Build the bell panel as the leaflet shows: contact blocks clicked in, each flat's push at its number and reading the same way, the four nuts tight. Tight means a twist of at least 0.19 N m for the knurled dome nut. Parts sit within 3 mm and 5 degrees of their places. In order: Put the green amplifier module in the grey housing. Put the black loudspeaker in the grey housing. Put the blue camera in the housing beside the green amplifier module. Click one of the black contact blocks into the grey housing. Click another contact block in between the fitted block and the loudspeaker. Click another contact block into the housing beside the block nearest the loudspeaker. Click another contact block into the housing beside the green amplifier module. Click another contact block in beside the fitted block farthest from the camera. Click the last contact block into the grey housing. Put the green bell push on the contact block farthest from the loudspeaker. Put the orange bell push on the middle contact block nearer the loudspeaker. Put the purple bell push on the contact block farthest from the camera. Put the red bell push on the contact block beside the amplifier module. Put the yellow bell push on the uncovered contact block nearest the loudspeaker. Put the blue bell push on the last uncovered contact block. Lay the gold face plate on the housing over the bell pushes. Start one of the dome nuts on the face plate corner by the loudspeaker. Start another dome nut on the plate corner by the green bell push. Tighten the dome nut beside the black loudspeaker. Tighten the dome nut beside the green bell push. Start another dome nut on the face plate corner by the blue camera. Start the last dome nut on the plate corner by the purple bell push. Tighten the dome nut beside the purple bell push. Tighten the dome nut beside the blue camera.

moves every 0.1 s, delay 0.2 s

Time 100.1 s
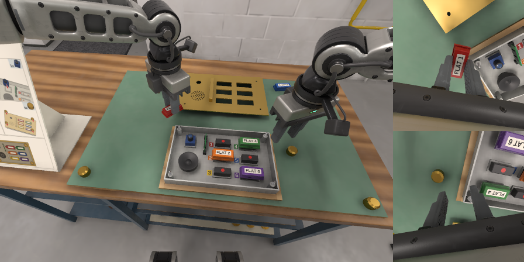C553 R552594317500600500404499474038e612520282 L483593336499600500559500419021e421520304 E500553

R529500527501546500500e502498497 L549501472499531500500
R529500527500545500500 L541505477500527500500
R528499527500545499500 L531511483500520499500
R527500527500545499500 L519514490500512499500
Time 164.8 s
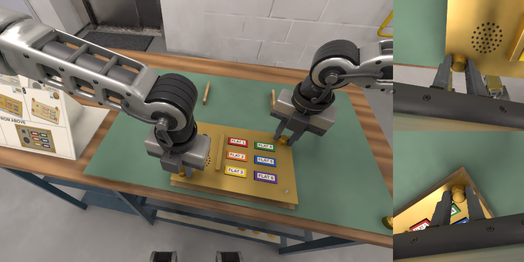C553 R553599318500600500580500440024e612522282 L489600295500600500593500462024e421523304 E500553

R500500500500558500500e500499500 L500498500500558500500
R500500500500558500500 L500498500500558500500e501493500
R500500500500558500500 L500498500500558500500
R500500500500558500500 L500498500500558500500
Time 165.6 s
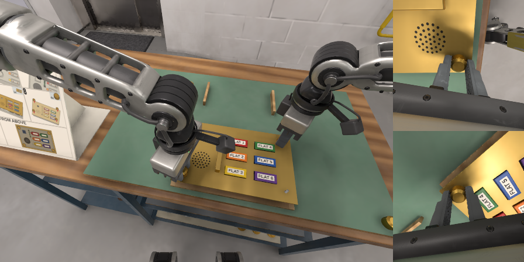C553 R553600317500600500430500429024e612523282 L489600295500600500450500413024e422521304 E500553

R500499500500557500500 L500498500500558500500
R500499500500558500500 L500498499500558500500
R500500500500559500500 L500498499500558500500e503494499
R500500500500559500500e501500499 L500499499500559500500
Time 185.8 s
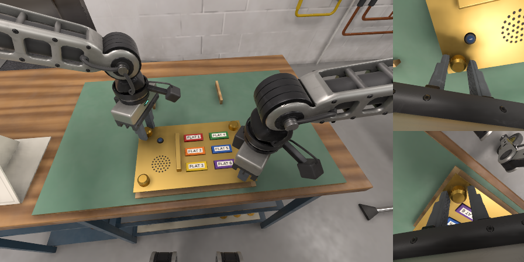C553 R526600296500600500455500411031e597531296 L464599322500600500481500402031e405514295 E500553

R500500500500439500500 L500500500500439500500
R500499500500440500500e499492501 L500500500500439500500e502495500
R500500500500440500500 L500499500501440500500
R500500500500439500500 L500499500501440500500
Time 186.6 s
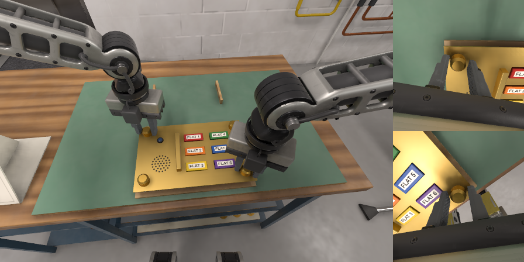C553 R526599296500600500597500474031e596526297 L464599322500600500600500502031e406511295 E500553

R500499500500440500500 L500500500500440500500
R500499500500440500500e497492501 L500500500500439500500
R500500500500439500500 L500500500500439500500e504493500
R500500500500443500490 L500500500500444500490
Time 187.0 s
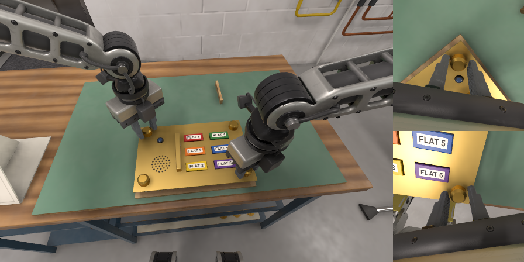C553 R526599296500600500581500558031e596524297 L464599322500600500561500579031e407509296 E500553

R500500500500464500500 L500500500500464500500
L500499500500486500500
hold
R500500500500500500496
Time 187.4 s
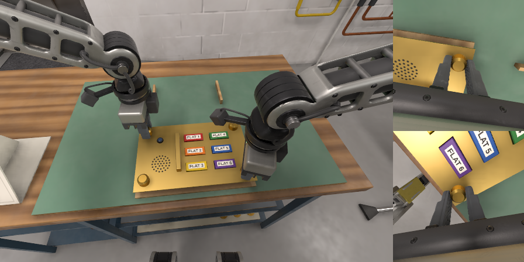C553 R526599296500600500520500598024e595522297 L464599322500600500491500600024e409507296 E500553

L500499500500501500497
L500499500500500500497
L500499500500500500497
L500499500500500500497
L500499500500500500497
L500499500500500500497
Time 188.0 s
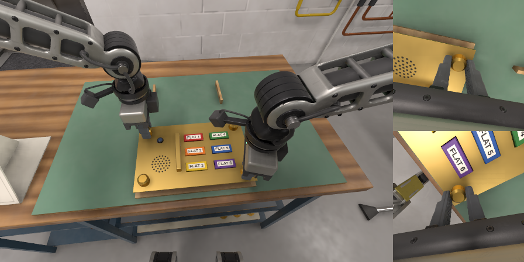C553 R526599296500600500518500598024e595522297 L464599322500600500489500599024e409507296 E500553

L500499500500500500497
L500498500500500500497
L500498500500500500497
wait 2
R500500500500525500500 L500498500500525500500
R500500500500550500500 L500498500500550500497
R500500500500560500500 L500499500500560500500e496502499
R500500500500560500500 L500499500500560500500
R500500500500560500500e499502500 L500499500500561500500
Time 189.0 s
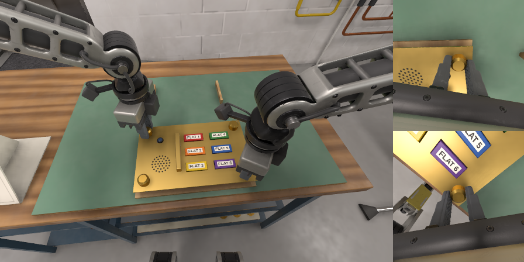C553 R526599296500600500551500586024e596523297 L464599322500600500524500597024e408508296 E500553

R500500500500560500500 L500499500500561500500
R500500500500560500500 L500499500500561500500
R500500500500561500500 L500499500500560500500
R500500500500561500500 L500499500500560500500e498502499
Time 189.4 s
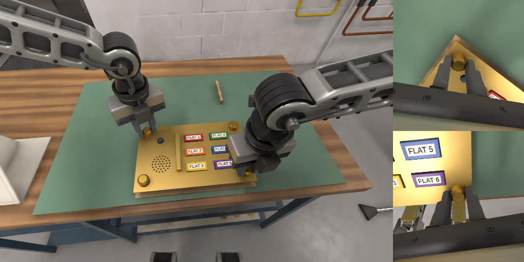C553 R526600296500600500599500515024e596525297 L464599322500600500591500542024e407510296 E500553

R501500500500561500500e502505499 L500499500500561500500
R501500500500560500500 L501499500500561500500
R501500500500560500500 L501499500500561500500
R501500500500561500500e499503500 L501499500500561500500
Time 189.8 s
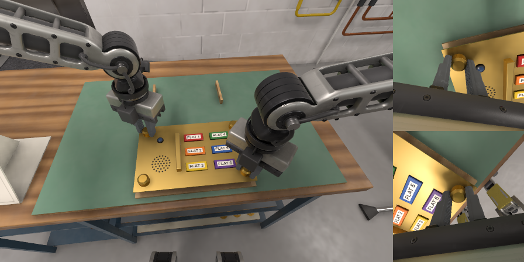C553 R526599296500600500574500432024e597528296 L464599322500600500590500457024e406512295 E500553

R500500500499561500500 L501499500500561500500e498502499
R500500500499561500500 L501499500499560500500
R500500500500560500500 L501499500499560500500
R500500500500560500500 L501499500500561499500
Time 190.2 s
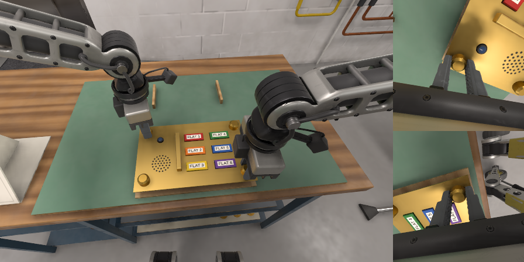C553 R526599296500600500494500400024e597529296 L464599322500600500523500403024e405513295 E500553

R500500500500561500500 L501499500500561499500e498501499
R500500500500561500500 L501499500500561500500
R500500500500560500500 L500499499500561500500
R500500500500560500500e501504499 L500499499499561500500
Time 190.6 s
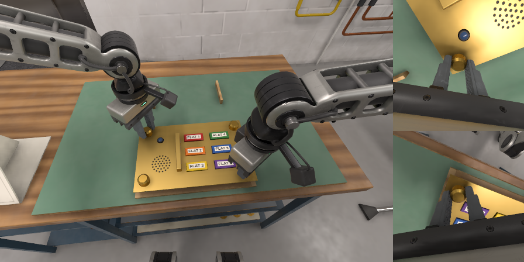C553 R526599296500600500419500442024e598533296 L464599322500600500439500421024e404515295 E500553

R500500500500561500500 L500499499499561500500
R500500500500561500500 L500499499500560500500e500501500
R500500500500561500500 L500499499500560500500
R500500500500560500500 L500499499500561500500
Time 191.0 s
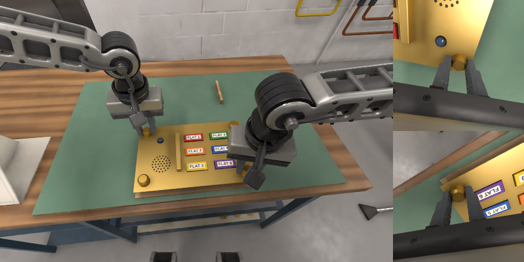C553 R526600296500600500403500526024e598535295 L464599322500600500400500499024e404516295 E500553

R500500500500556500510e500505499 L500499499500557501510e502500501
R500500500500536500507 L500499500500536501507
R500500499500514500500 L500499500500514500500
hold
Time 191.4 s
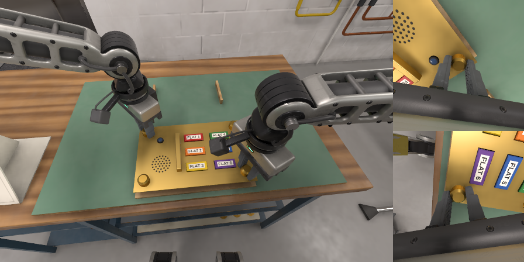C553 R526599296500600500457500590034e599539294 L464599322500600500434500575024e403517295 E500553

hold
R500500500
hold
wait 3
L500501500
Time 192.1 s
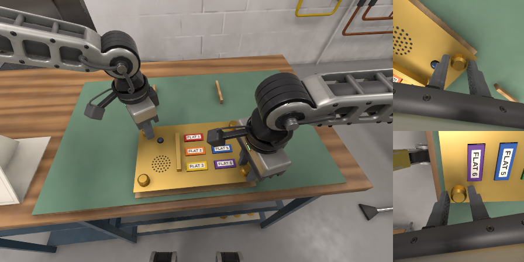C553 R526599296500600500469500595031e598539294 L464599322500600500444500583031e403517295 E500553

hold
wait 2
R500500500500475500500 L500500500500475500500
R500500500500450500500 L500500500500450500500
R500500500500440500500e499491502 L500500500500440500500e501497500
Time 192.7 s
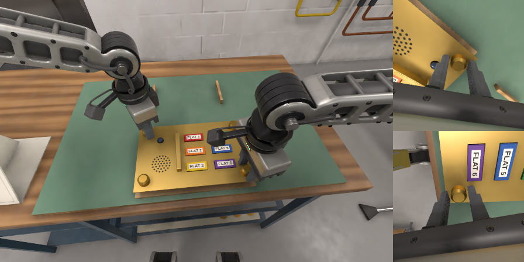C553 R526599296500600500469500595031e598539294 L464599322500600500444500583031e403517295 E500553

R500500500500440500500 L500500500500440500500
R500500500500440500500 L500500500500439500500
R500500500500440500500 L500500500500439500500e500498500
R500500500500439500500 L500500500500439500500
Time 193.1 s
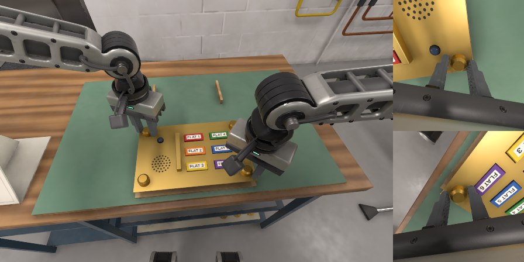C553 R526599296500600500410500544031e598536295 L464599322500600500402500518031e404516295 E500553

R500500500500439500500e499491502 L500500500500440500500e501495500
R500500500500440500500 L500500499500440500500
R500499500500440500500 L500499500500439500500
R500500500500439500500 L500500500500439500500e501496500
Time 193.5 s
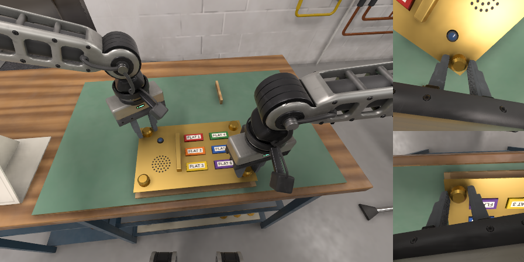C553 R526600296500600500409500458031e598533296 L464599322500600500424500435031e404515295 E500553

R500500500500439500500 L500500500501439500500
R500500500500440500500 L500500500501439500500
R500500500500440500500e499492501 L500500500500440500500e502496500
R500500500500439500500 L500500500500440500500
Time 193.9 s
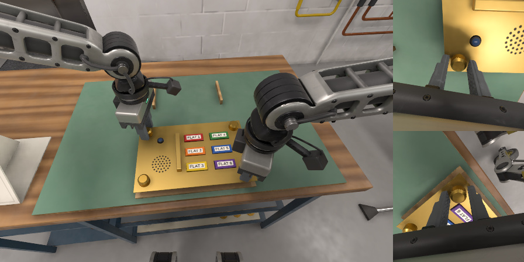C553 R526600296500600500475500403031e597531296 L464599322500600500504500400031e405514295 E500553

R500499500500439500500 L500500500500439500500
R500500500500440500500e499492501 L500500500500439500500
R500500500500440500500 L500500500500439500500
R500500500500439500500 L500500500500439500500e503494500
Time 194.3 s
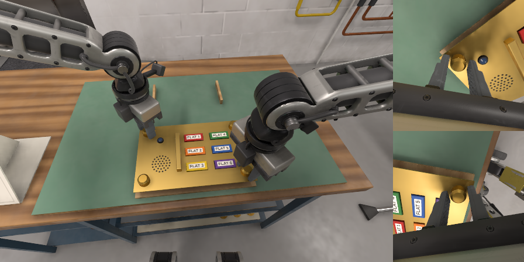C553 R526599296500600500560500420031e597528297 L464599322500600500580500440031e405513295 E500553

R500500500500439500500 L500500500500440500500
R500500500500440500500 L500500500500440500500
R500500500500440500500 L500500500500439500500
R500500500500440500500e497492501 L500500500500439500500e505494501
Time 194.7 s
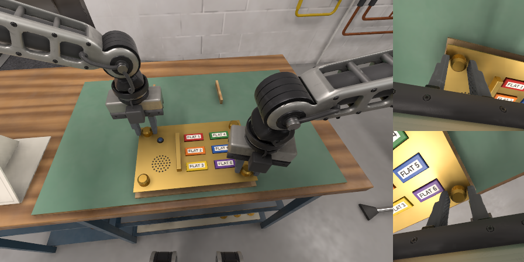C553 R526599296500600500600500496031e596525297 L464599322500600500597500524031e406511296 E500553

R500500500500439500500 L500500500500439501500
R500500500500439500500 L500500500500439501500
R500500500500444500490 L500500500500444500490
R500499500500464500500 L500500500500464500500
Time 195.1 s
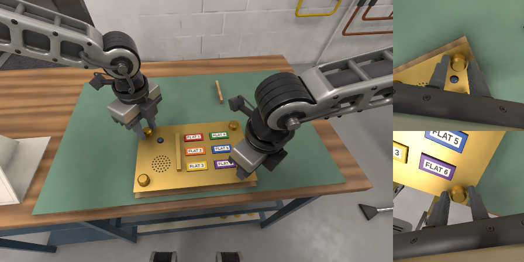C553 R526599296500600500566500575031e596523297 L464599322500600500542500591031e408509296 E500553

hold
L500500500500498500500
R500499500500500500496 L500500500500500500497
hold
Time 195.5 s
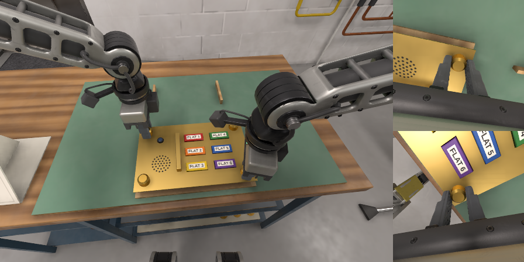C553 R526599296500600500518500598024e595522297 L464599322500600500489500599024e408508296 E500553

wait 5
R500499500500525500500 L500500500500525500500
R500499500500550500500e500501500 L500500500500550500500e498503500
R500499500500560500500 L500500500500560500500
R500499500500560500500 L500500500500560500500
R500499500500560500500 L500500500500561500500
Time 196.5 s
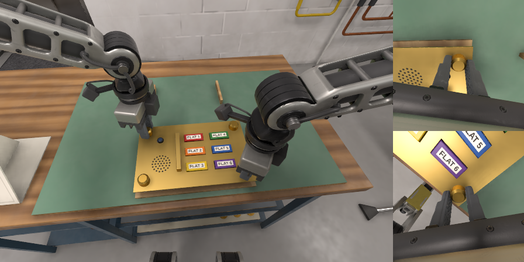C553 R526599296500600500551500586024e595523297 L464599322500600500524500597024e408509296 E500553

R500499500500560500500e500503500 L500500500500561500500e497503499
R500499500500561500500 L500500500500560500500
R500499500500561500500 L500500500500560500500
R500499500500561500500 L500500500500561500500e499502500
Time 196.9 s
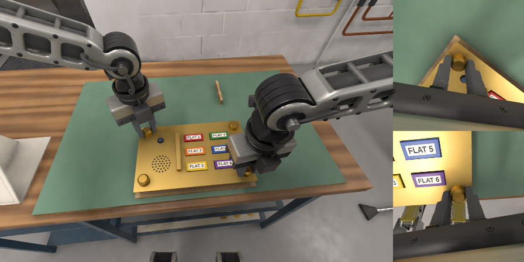C553 R526599296500600500599500516024e596525297 L464599322500600500590500543024e406511296 E500553

R500499500500561500500 L500500500500561500500
R500499500499560500500e502504500 L500500500500561500500
R500499500500560500500 L500500500500561500500
R500499500500561500500 L500500500500561500500
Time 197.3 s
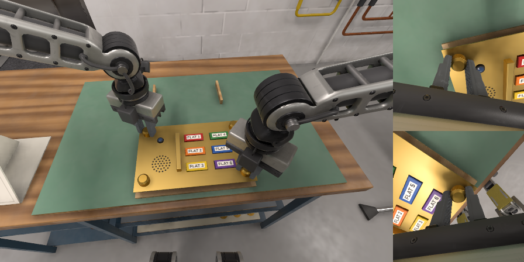C553 R526599296500600500574500433024e596528297 L464599322500600500590500457024e406512295 E500553

R500499500500561500500e502504499 L500500500500561500500
R500499500500560500500 L500500500500561500500
R500499500500560500500 L500500500500560500500e500501500
R500499500500561500500 L500500500500560500500
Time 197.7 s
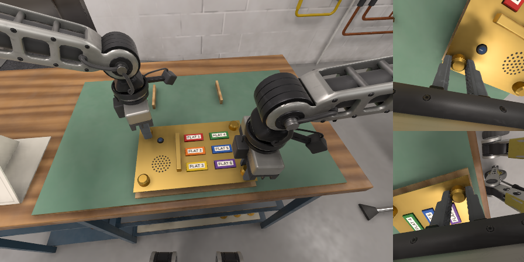C553 R526600296500600500494500400024e597530296 L464599322500600500523500403024e404514295 E500553

R500499500500561500500e502504499 L500500500500561501500
R500499500500561500500 L500500500500561500500
R500499500500560500500 L500500499500561500500
R500499500500560500500 L500500499500561500500e500501500
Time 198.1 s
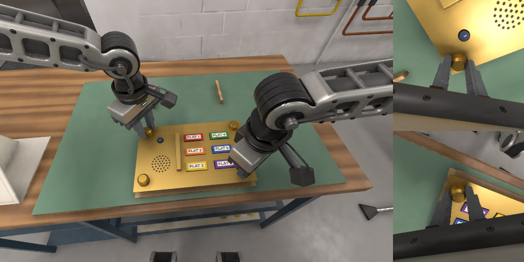C553 R526599296500600500419500442024e597532296 L464599322500600500439500421024e404515295 E500553

R500499500500561500500 L500500499500561501500
R500499500500561500500e501504499 L500500499499561501500
R500499500500561500500 L500500499499561500500
R500499500500561500500 L500500499500561500506
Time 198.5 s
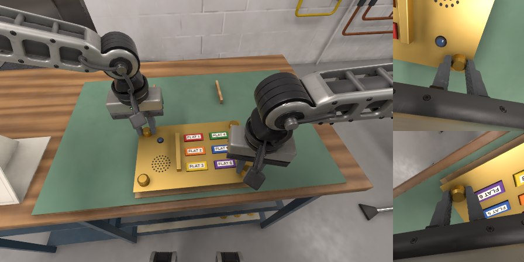C553 R526599296500600500403500526024e598536295 L464599322500600501400500498024e404516295 E500553

R500499500500556500510 L500500499500556500510e500500500
R500499500500536500507 L500500499500536500507
R500499499
L500500501500502500500
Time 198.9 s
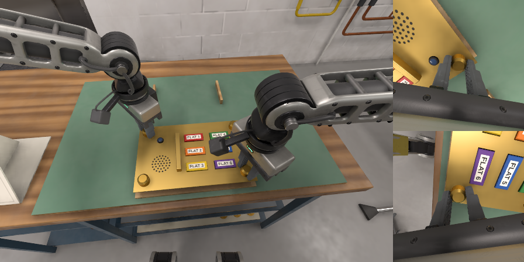C553 R526599296500600500458500591032e598538294 L464599322500600500434500575034e403517295 E500553

hold
hold
hold
hold
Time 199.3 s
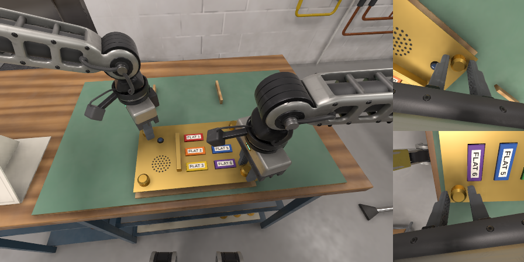C553 R526599296500600500469500595031e598539294 L464599322500600500444500583031e403517295 E500553

hold
R500501500
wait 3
R500500500500476500500e500495501 L500500500500475500500
R500500500500451500500 L500500500500451500500
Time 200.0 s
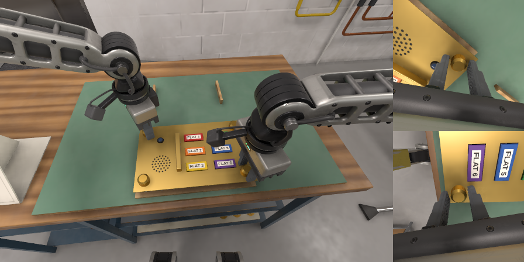C553 R526599296500600500468500595031e598539294 L464599322500600500444500583031e403517295 E500553

R500500501500440500500 L500500500500440500500
R500500500500440500500e499491502 L500500500500439500500e501497500
R500500500500440500500 L500500500500439500500
R500499500500439500500 L500499500500440500500
